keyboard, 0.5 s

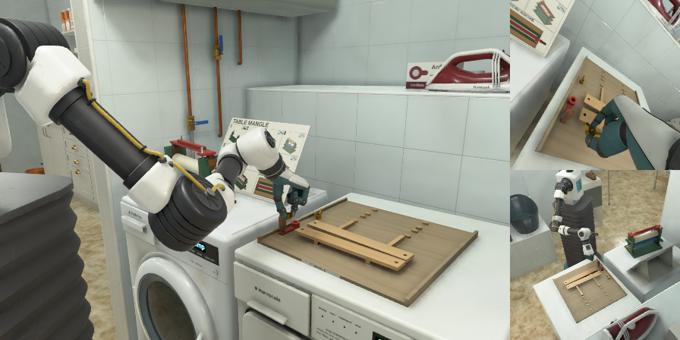R 80 360 914, 1 100 0, 83 -1 56, 5, tips 15 31 124, 16 59 125, 6 44 68, -10 40 60, -21 40 54. Base. Camera 1306, -1 26 97, 100 2 0

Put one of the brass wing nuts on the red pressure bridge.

> a57 r53 w61 q18 x5 thumb -1 -6 2 index -1 6 2 middle 0 0 -2 ring 0 2 -1 little -1 1 -2
